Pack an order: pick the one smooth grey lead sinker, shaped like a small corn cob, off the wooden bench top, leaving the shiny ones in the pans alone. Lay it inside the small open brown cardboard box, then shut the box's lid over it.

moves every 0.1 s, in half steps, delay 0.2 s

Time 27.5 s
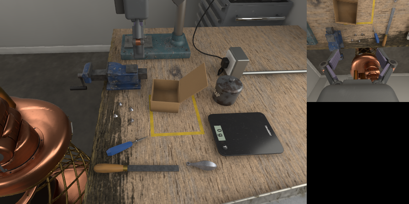C549 R490566358500600500506500400096e435495339

hold
R508508490
R521518477500500500492
R540534458
R555546442500500500489
R567554430
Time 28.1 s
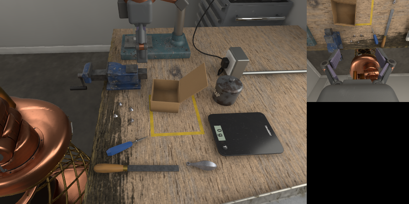C549 R493568355500600500506500400090e437496338

R569556429500500500493
R568558427
R569558426499500498493
R569556429
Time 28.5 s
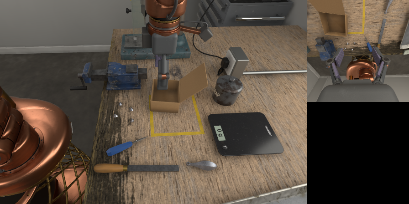C549 R508581339499600500506500400078e453503329

R570558428499502498492
R570556428
R569554426500500496492
R567560430
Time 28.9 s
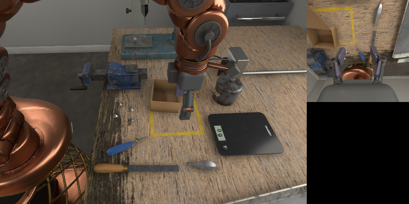C549 R523593324499600500505500400067e467513320

R565562431498504497495
R560570441499508498500
R548578449499514498500
R533578465499516498500
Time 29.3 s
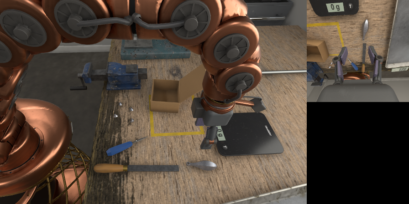C549 R535604311499600500504500400058e477522314

R517564482498516497500
R506542494498512497500
hold
R500502500
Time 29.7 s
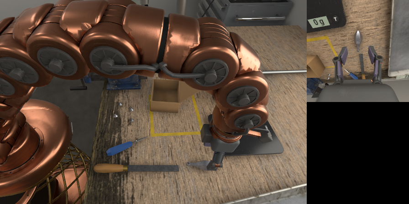C549 R540619305499600500493500400058e486533309

hold
hold
R500520500
R501540502
R501556502500502500500
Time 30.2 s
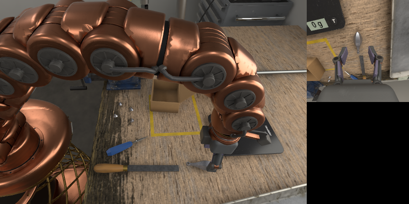C549 R541620305500600500492500400058e487534309

R501558502
R501548502
R500532500
R500516500
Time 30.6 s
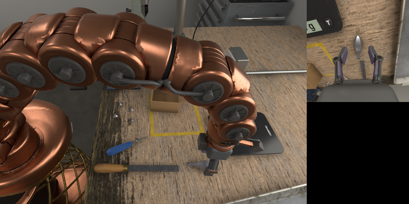C549 R541631305500600499491499400058e489539309

hold
hold
R500500500500500500460
R500500500500500500460
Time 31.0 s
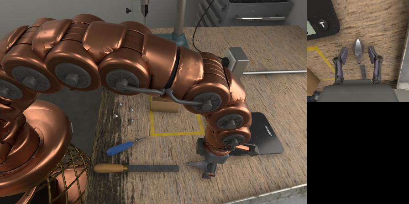C549 R541635305500600499491500400059e490541309

R500500500500500500460
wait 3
R498500501500500500460
R498500501500500500460
R500500500500500500460
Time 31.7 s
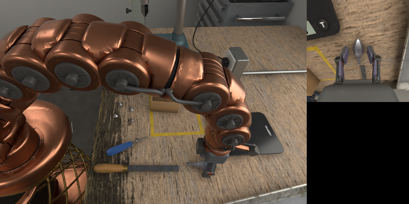C549 R541635305500600499491500400048e490541309

hold
hold
hold
hold
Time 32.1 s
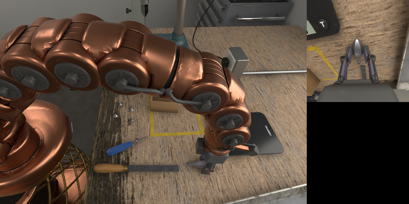C549 R541635305500600500491500400032e490541309

hold
R500476500500492500500
R500452500500484500500
R498422504500476500500
R495406510500468500500
R486408523500462500500
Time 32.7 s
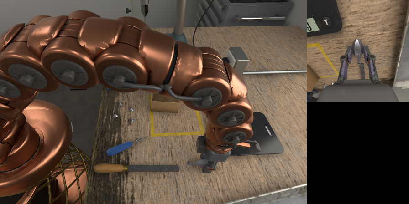C549 R540631305500600500497500400031e489539309

R477426535500460500500
R466452552501460502500
R459466563501460502500
R454482574501460502500
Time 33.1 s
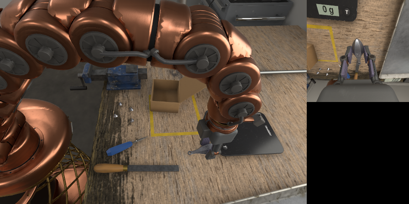C549 R537613311501600500525499403031e480526314

R448496580501460502500
R449498584500460500500
R453498584500460500500
R458500583501462502500
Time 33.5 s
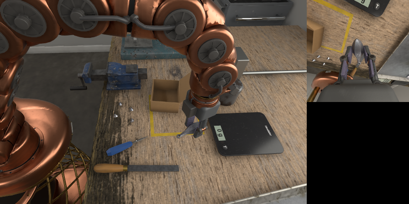C549 R528610325500600500549500413031e474522321

R461498581501462502500
R467498580500460500500
R473498581500460500500
R479498579501460502500
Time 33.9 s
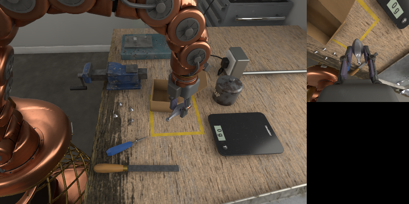C549 R518610344500600500574500433031e467518334

R483498579501460502500
R488498578502460499500
R489498580502462499500
R488502576500462500500
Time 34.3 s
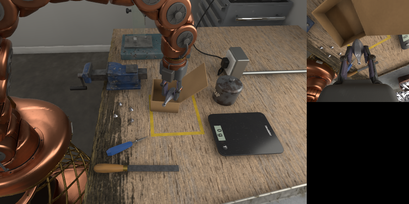C549 R514610359500600500589500454031e465518342

R490508567500462500500
R494514546500468500500
R497518525501478502500
R499514510
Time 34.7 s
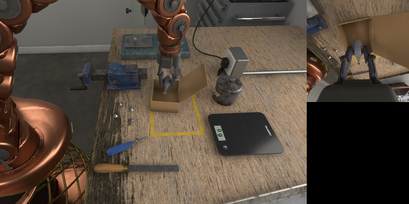C549 R512611375500600499598500481031e464520353

R499506503502496499500
hold
hold
hold
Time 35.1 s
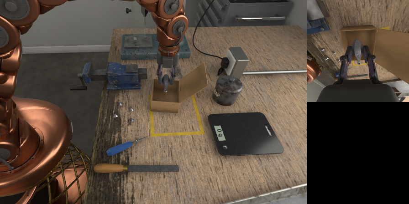C549 R512614378500600500600500491031e465522355

R500514500
R500534500
R502556499500498500500
R501564497
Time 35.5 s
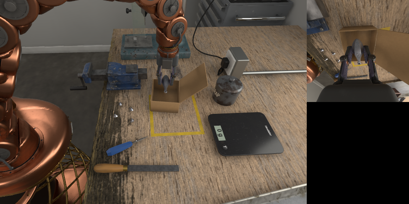C549 R512617378500600500600500491031e465523355

R499562498
R500548500
R500534500
R499522498
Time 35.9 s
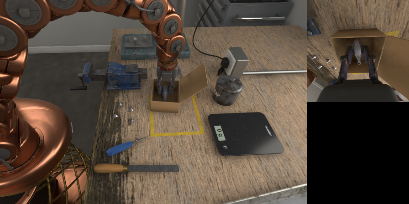C549 R512630378500600500600500492031e469530356

R499510498
R499504498500498500515
R500500500
hold
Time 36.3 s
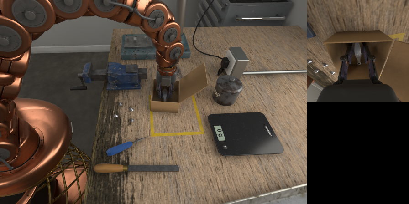C549 R512634378500600500600500492031e471533357

hold
hold
hold
hold
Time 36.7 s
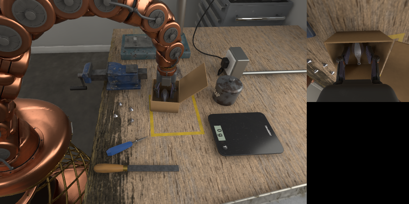C549 R512634378500600500600500493046e471533357

hold
R500478500
R500450500500500500503
R503418498
R507400496500500500517
R520400490
R532412483498500501525
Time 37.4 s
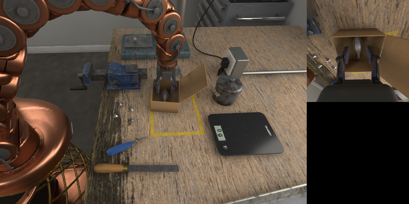C549 R512622378500600500600500493051e467525355

R539428480
R541434479499502503524
R547438477
R556442477500500500513
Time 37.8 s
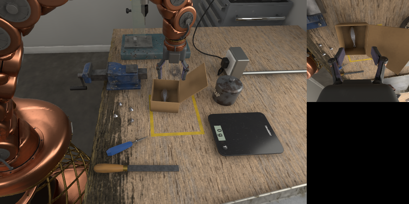C549 R517606375501600500600499493077e467520352

R565462483
R571486489
R566506492
R546538495
